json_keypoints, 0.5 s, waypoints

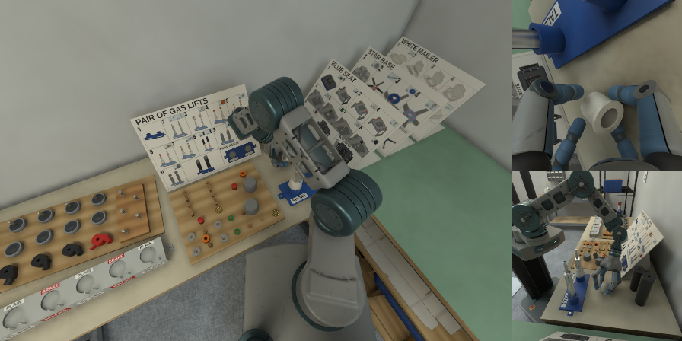R 579 30 33, 6 -62 -79, 65 62 -44, 57, tips 0 -39 157, 36 0 158, 0 37 157, -38 0 157. Base. Head 1 57. Camera 10 164 788, 55 1 -84, 2 -100 0
{"arm": {"points": [572.2, 103.9, 127.4, 553.8, 6.4, 49.8, 604.0, 53.7, 16.3], "thumb": [0.0, -38.9, 157.4], "index": [36.1, 0.0, 157.7], "middle": [0.0, 36.7, 157.4], "ring": [-38.3, 0.0, 157.3]}, "base": [0.0, 0.0, 0.000], "head": [0.018, 0.993]}

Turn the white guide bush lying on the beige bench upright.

{"arm": {"points": [572.1, 104.1, 127.2, 543.2, -3.3, 56.5, 614.4, 63.9, 9.0], "thumb": [0.0, -50.8, 157.3], "index": [58.6, 0.0, 157.2], "middle": [0.0, 57.7, 157.3], "ring": [-50.3, 0.0, 157.2]}, "head": [0.016, 0.993]}
